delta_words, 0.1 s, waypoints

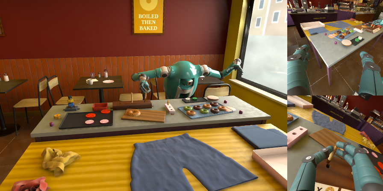R 17 513 1577, 12 31 -94, -86 -45 -25, 5, tips 0 -13 145, 12 10 146, -12 9 146. L 942 425 1953, -47 32 -82, -87 -1 49, 126, tips 0 75 145, 12 -74 147, -12 -74 147. Base. Camera 1514, 0 33 94, 100 0 0

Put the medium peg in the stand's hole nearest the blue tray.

R left 12 down 7 away 5 tipaway 2 tipright 4 close 5t500506498i500495498m500497499 L right 0 B500500500
